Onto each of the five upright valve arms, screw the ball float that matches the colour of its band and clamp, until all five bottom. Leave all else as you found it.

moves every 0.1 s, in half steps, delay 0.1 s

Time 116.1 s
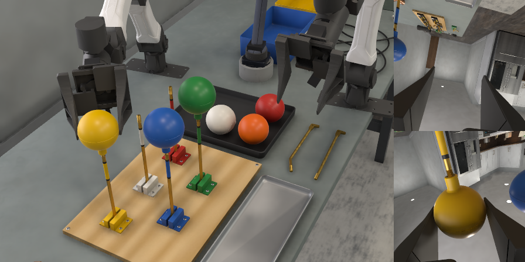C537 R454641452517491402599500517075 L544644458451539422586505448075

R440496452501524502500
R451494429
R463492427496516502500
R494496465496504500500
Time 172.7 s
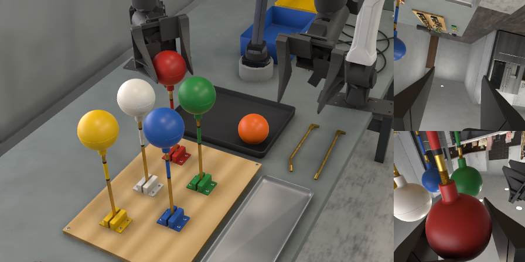C537 R487639498540492409592500540075 L544643458451539422586505449075

R498504577502490499500
R490502534500500500500
R484500472498510501500
R478498430498520501500
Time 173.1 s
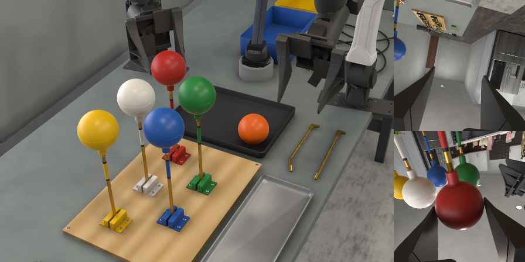C537 R484640506539492408592501539075 L544643458451539422586505449075

R488496410
R495494420498514501500
R503496470500502500500
R512498523500492500500
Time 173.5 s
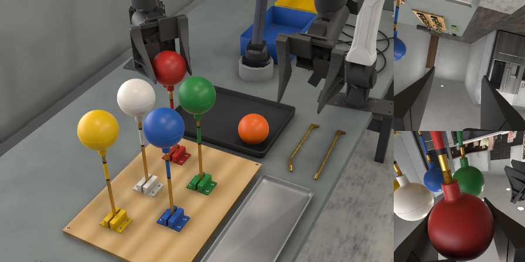C537 R486640496538492408592500538075 L544643458451539422586505449075

R516500568502484499500
R511506593502482499500
R498506575502490499500
R492504533500500500500
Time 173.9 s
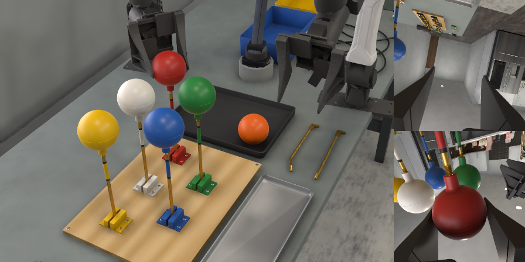C537 R485639504540492409591500540075 L544643458451539422586505449075

R487500473498510501500
R479498432498520501500
R487496412
R496494421498514501500
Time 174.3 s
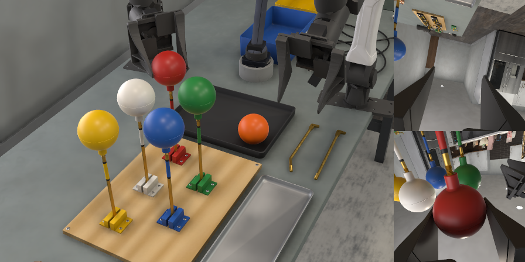C537 R485640501538492408593500538075 L544643458451539422586505449075

R505496470500502500500
R516498523500490500500
R519500564502482499500
R510504591502482499500
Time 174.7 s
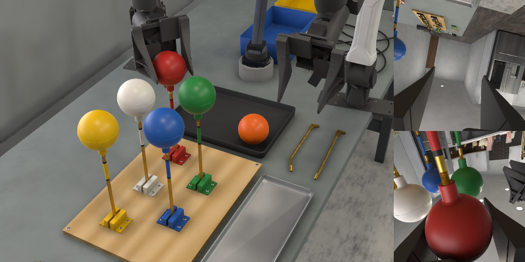C537 R487639497540492409592500540075 L544643458451539422586505449075

R497504573502490499500
R488502535500500500500
R484498477498510501500
R478496435498520501500
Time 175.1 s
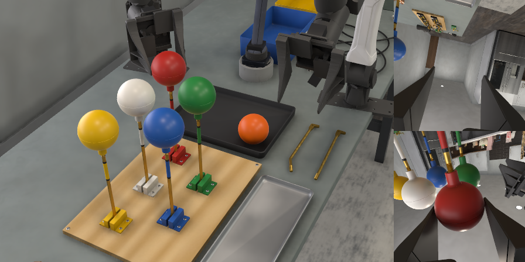C537 R484640505539492408592501539075 L544643458451539422586505449075

R486494415
R497492423498514501500
R505496470498502501500
R516498523499490498500
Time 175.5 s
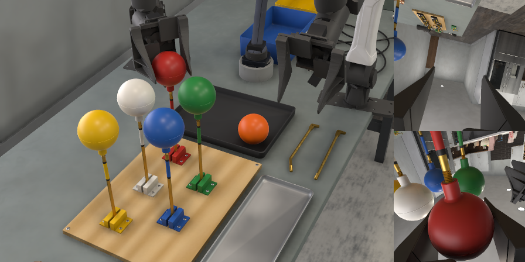C537 R486640496538493408593500538075 L544643458451539422586505449075

R517500565500482500500
R508502592502482499500
R498504575500490500500
R490504534500500500500
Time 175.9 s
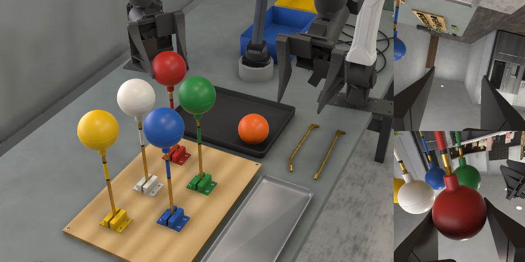C537 R485640504540493409591500540075 L544643458451539422586505449075

R487500475498510501500
R482498433496520502500
R491496415
R500494424498512501500
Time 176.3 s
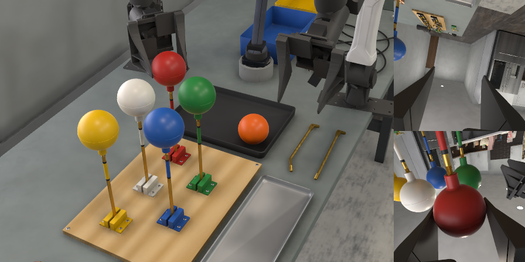C537 R485640501537492408593500538075 L544643458451539422586505449075

R511496472500500500500
R521496523500490500500
R522498565502482499500
R512504590502480499500
